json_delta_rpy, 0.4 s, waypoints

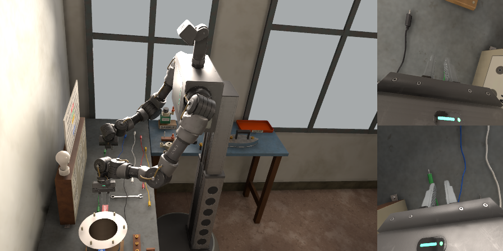R 481 -252 60, -1 -45 -89, -100 2 1, 22. L 486 235 59, -2 46 -89, 100 4 0, 22. Base. Camera 401 1463 1317, -20 -83 -52, -98 16 12

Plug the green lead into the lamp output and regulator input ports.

{"right": {"position": {"x": 29.8, "y": -24.2, "z": -13.1}, "rotation": {"roll": -0.1, "pitch": -0.2, "yaw": 0.1}}, "left": {"position": {"x": 30.9, "y": -24.6, "z": -13.4}, "rotation": {"roll": 0.0, "pitch": -0.2, "yaw": 0.5}}}
